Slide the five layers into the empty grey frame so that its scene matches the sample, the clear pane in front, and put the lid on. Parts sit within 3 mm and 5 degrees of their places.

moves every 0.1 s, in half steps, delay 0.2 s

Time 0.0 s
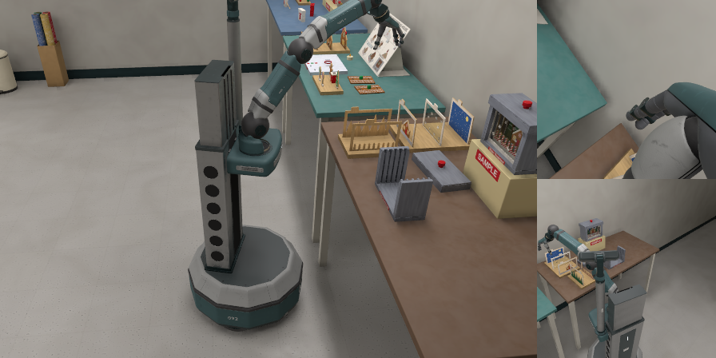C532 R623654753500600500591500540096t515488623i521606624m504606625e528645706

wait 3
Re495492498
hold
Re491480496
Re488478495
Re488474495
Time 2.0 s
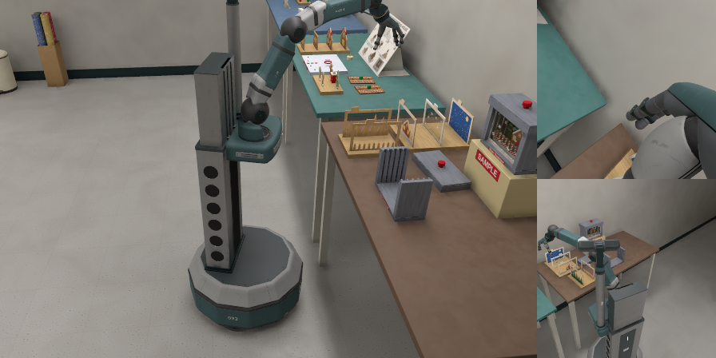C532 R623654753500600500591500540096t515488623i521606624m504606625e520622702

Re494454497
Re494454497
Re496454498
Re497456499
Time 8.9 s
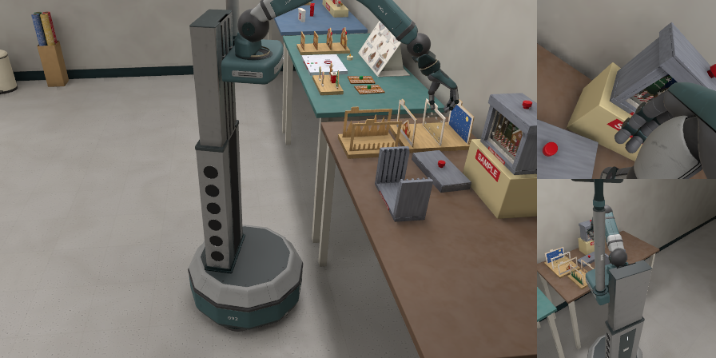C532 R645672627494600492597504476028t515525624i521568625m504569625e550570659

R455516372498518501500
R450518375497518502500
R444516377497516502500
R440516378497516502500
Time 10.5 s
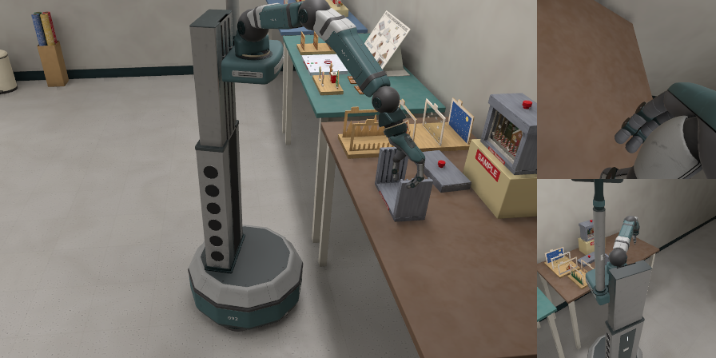C532 R586687532484598493572507431029t515525624i521568625m504569625e528591617

R439508454498508501500
R453506467498506501500
R473504481
R489500493500502500500
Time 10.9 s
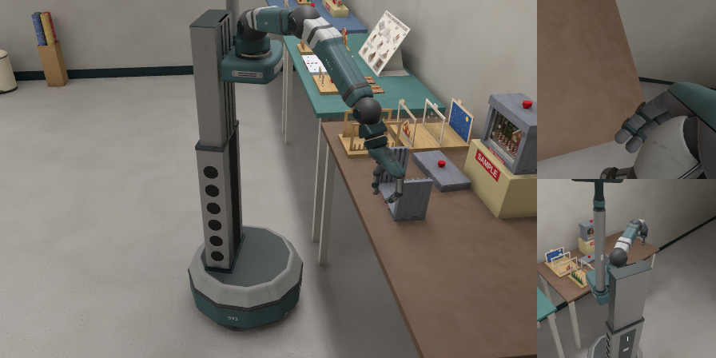C532 R573689522483598494567507427029t515525624i521568625m504569625e522595613

hold
hold
B500500501
B496500508
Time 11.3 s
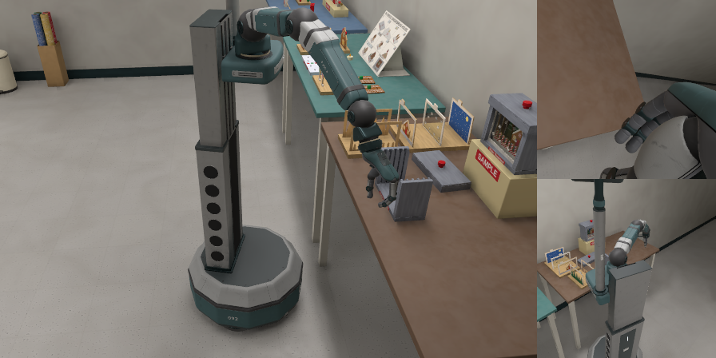C532 R571689520483598494566507426029t515525624i521568625m504569625e521595612

B490500521
R501498502 B482499537
R499498503 B476499551
R502498504 B470498562
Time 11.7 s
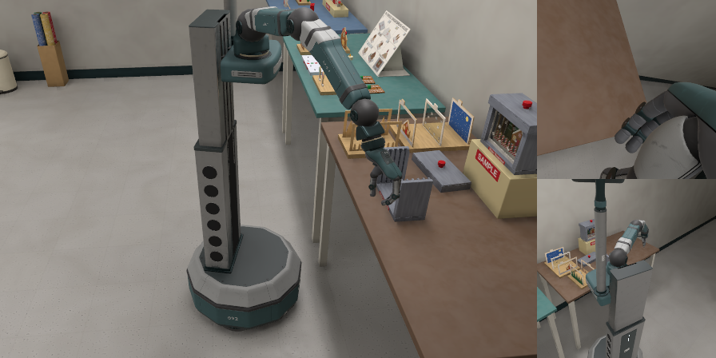C532 R577689527483598493570507429029t515525624i521568625m504569625e522595616

B466498569
R501500502500498500500 B464498574
B464498574
B465498573
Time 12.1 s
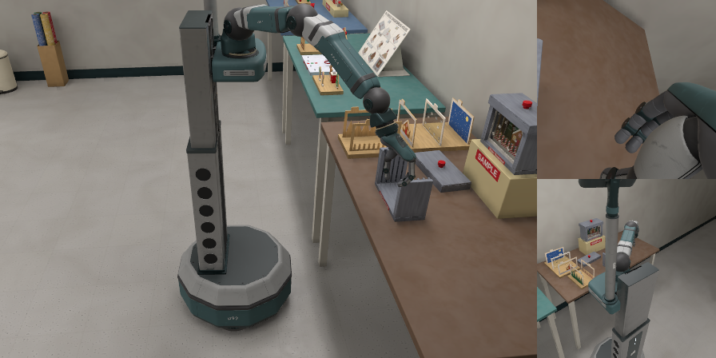C532 R592689552485598490583507444029t515525624i521568625m504569625e522595629

B467498568
B472498558
B478499545
R502500498 B485499530
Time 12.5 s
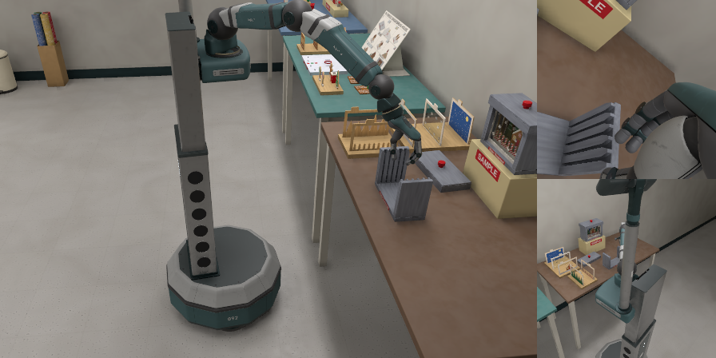C532 R603689581487598487592507462029t515525624i521568625m504569625e519595642

R502502498 B493500515
R500502498 B502500509
B512500515
R504500502500500500500 B522500532
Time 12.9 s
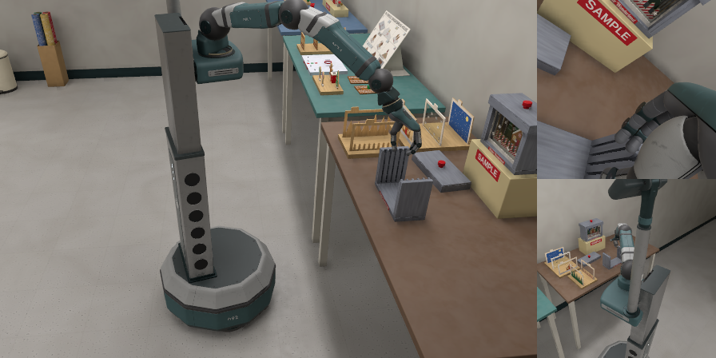C532 R605689589488598486594507468029t515525624i521568625m504569625e518595646

B532501548
R504500504 B540502561
B547503569
R502500502 B551503574
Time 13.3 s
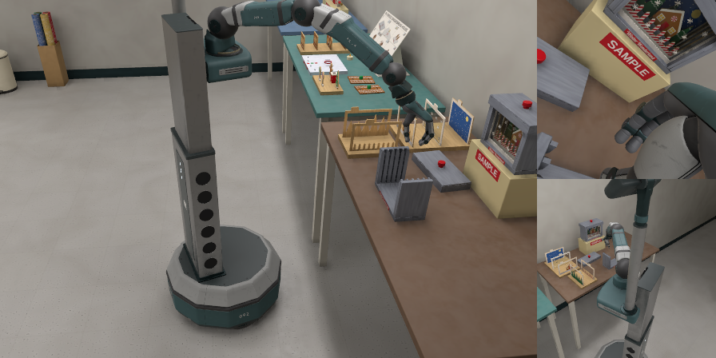C532 R627689615490598485598507479029t515525624i521568625m504569625e533595661

B552503574
R500500502 B550503573
B547503570
B542503562
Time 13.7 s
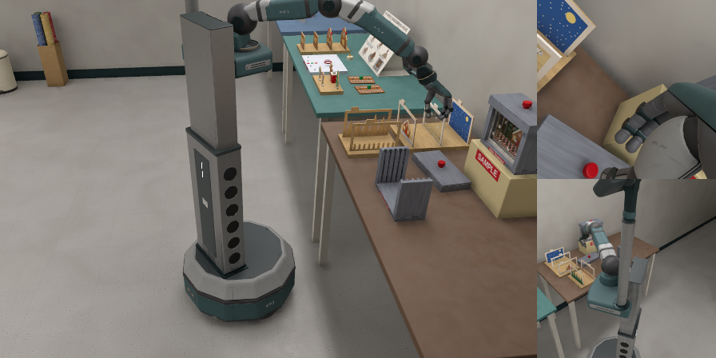C532 R658689667493598483600507500029t515525624i521568625m504569625e556595691

B534502550
B525501535
R496498494 B514501519
hold
